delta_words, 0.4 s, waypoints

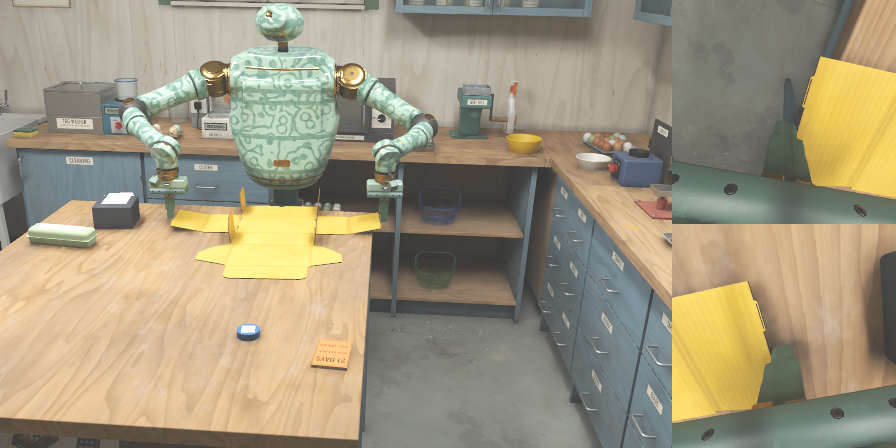R -516 734 2040, 0 100 1, -100 0 1, 0. L 165 734 2037, 0 100 0, -100 0 0, 0. Base. Camera 764, 1 35 94, 100 -2 0

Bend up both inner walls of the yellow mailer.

R right 11 up 4 away 1 tipaway 0 L left 10 up 4 tipaway 0 open 1 B500500500
